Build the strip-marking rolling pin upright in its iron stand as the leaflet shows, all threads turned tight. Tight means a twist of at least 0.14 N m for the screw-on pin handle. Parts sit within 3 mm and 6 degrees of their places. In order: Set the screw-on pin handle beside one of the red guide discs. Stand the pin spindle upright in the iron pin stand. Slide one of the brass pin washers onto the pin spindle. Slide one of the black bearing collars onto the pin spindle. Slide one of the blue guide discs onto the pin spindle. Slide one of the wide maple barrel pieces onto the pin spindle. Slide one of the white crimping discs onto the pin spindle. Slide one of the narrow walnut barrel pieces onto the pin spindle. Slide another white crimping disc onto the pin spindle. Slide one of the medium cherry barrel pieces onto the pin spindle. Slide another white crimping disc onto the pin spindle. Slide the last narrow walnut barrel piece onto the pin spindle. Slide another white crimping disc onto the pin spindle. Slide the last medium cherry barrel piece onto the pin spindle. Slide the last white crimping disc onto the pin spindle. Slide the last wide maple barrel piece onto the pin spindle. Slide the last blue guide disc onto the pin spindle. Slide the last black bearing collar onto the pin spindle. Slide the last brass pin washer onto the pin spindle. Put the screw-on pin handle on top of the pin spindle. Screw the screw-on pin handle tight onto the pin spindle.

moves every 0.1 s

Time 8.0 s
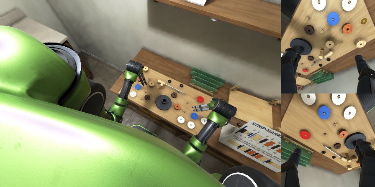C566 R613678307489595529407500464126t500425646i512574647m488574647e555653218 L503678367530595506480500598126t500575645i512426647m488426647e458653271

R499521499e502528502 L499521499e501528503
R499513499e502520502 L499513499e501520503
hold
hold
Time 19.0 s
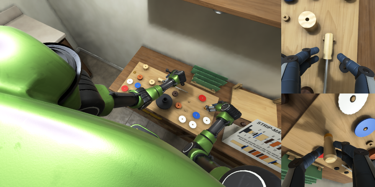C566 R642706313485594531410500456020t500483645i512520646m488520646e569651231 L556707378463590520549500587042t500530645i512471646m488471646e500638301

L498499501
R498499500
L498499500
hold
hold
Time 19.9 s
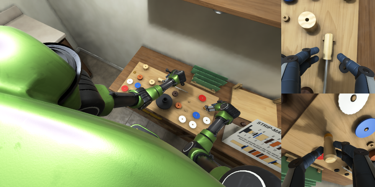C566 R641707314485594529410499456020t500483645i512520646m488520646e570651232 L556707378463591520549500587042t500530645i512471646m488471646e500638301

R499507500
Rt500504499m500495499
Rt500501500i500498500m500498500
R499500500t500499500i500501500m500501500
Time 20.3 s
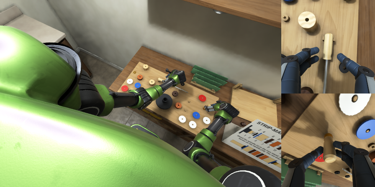C566 R641709314485595527410498456021t500482645i512520646m488520646e570651232 L556707378463591520549500587042t500530645i512471646m488471646e500638301

Rt500498500i500503500m500502500
Rt500497500i500504500m500504500
Rt500496500i500505500m500505500
Rt500490500i500508500m500509500
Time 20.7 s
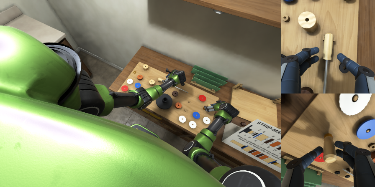C566 R641710314485595527410498456030t500478646i512525646m488524646e570651232 L556707378463591520549500587042t500530645i512471646m488471646e500638301

Rt500491500i500506500m500506500
Rt500493500m500504500
hold
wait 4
R499497499
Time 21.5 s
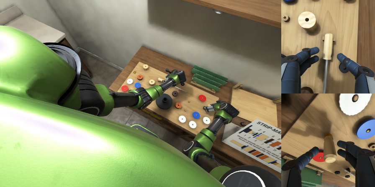C566 R641710314485595527410498456043t500469646i512530646m488530647e570651232 L556707378463591520549500587042t500530645i512471646m488471646e500638301

R498487499
R498475498499501500500
R495463490498502500500
R492459479496503499500
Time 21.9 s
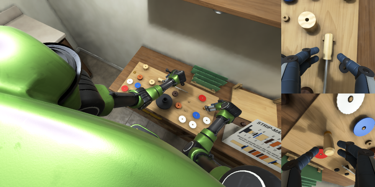C566 R641703313485595527410498457043t500469646i512530646m488530647e570651232 L556707378463590520549500587042t500530645i512471646m488471646e500638301

R487471462494505498500
R483488448492507497500
R479503439490508496500
R478509435489509496500
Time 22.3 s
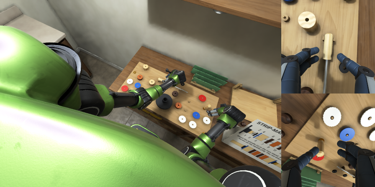C566 R637697298489597520407498463043t500469646i512530646m488530647e562653224 L556707378463591520549500587042t500530645i512471646m488471646e500638301

R478511435489509496500
R478512435489509496500
R478513435489509496500
R479514437489509496500
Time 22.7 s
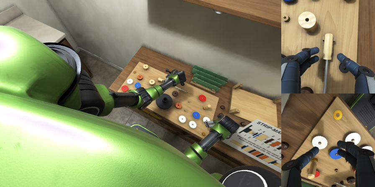C566 R631701277496599509404498473043t500469646i512530646m488530647e549653213 L556707378463591520549500587042t500530645i512471646m488471646e500638302

R482520446491507496500
R486526458492506497500
R491530474
R495529487
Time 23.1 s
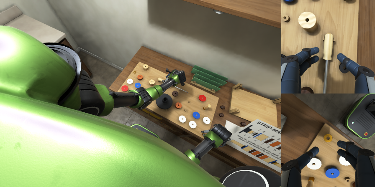C566 R627709262500600501402500481043t500469646i512530646m488530647e540652207 L556707378463591520549500587042t500530645i512471646m488471646e500638302

R498521495
hold
R499503499500500499500
hold
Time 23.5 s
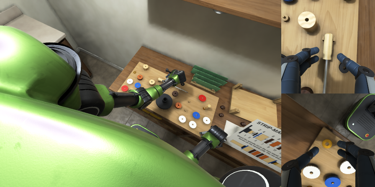C566 R626714261500600500402500481043t500469646i512530646m488530647e539652207 L556707378463591520549500587042t500530645i512471646m488471646e500638302

hold
hold
Rt500497501i500503501m500503501
Rt500487503i500513503m500513503
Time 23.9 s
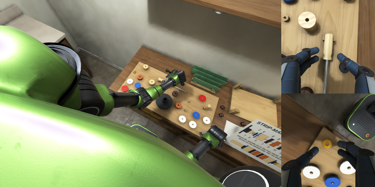C566 R626714261500600500402500481046t500468646i512531647m488531647e539651207 L556707378463591520549500587042t500530645i512471646m488471646e500638302

Rt500473503i500529503m500529503
Rt500465500i500533500m500533500
Rt500468497i500531497m500531497
Rm500520496
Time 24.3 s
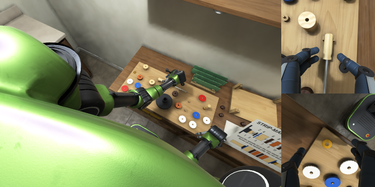C566 R626714261500600500402500481120t500430647i512568648m488568648e539651207 L556707378463591520549500587042t500530645i512471646m488471646e500638302

Ri500510498m500510498
Ri500504499
hold
R499503500t500508500i500492500m500491500 L499505499
R499508500t500512500i500488500m500488500 L499514499500499499500
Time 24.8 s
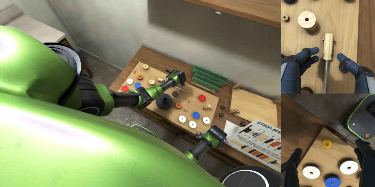C566 R626715261500600500402500481126t500427646i512572647m488572647e539651207 L556707378463591520549500587042t500530645i512471646m488471646e500637302

R500513500i500489500m500489500 L499522499
R500514499t500510499i500490499m500490499 L499526500
R500512499501500500500t500510499i500489499m500490499 L499523500t500495500i500505500m500505500
Rt500511500i500489500m500489500 L499516500
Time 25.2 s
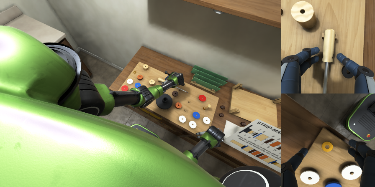C566 R626719261500600500402500481094t500443645i512555646m488555647e539652207 L556716378463591520548500588038t500528645i512473646m488473646e502636303

Rt500512500i500488500m500488500 Lt500495500
Rt500512497i500487495m500488496 L499502499t500495500i500504500m500504500
Rt500512493i500488492m500488492 Lt500495500i500504500m500504500
Rt500513487i500487485m500487485 Lt500495500i500504500m500504500
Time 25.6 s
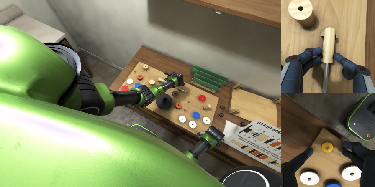C566 R626720261500600500402500481063t500458641i512539641m488539641e539652207 L556717378463591520548500588027t500522645i512478646m488478646e503635304

Rt500512487i500489488m500488488 Lt500495500i500504500m500504500
Rt500511490i500490492m500489492 Lt500500501i500504500m500504500
Rt500501500i500500499m500500499 Lt500495498i500503499m500503499
Rt500509495i500494497m500494497 Lt500484493i500512496m500512496
